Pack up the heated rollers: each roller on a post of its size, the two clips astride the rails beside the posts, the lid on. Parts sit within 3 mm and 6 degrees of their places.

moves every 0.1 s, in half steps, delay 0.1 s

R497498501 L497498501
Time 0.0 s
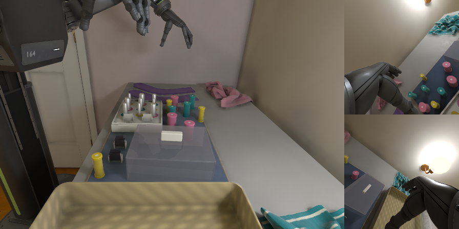C526 R476502333500600500599500487081t513490603i518589604m503590605r489590602l476588586e382454308 L503518433500600500401500513081t513510603i518411604m503410605r489410602l476412586e447467505

B501495500
B503484500
B505472500
L499500490 B506468500
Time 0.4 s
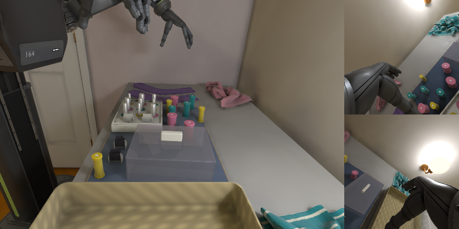C526 R476502331500600500599500487081t513490603i518589604m503590605r489590602l476588586e382454305 L503517432500600499401500513081t513510603i518411604m503410605r489410602l476412586e448467502

B504475500
R497500501
hold
hold
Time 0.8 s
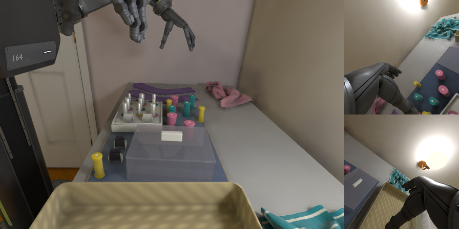C526 R476503317500600501599500487081t513490603i518589604m503590605r489590602l476588586e383454295 L504518418500600501401500513081t513510603i518411604m503410605r489410602l476412586e448468492

hold
hold
hold
hold
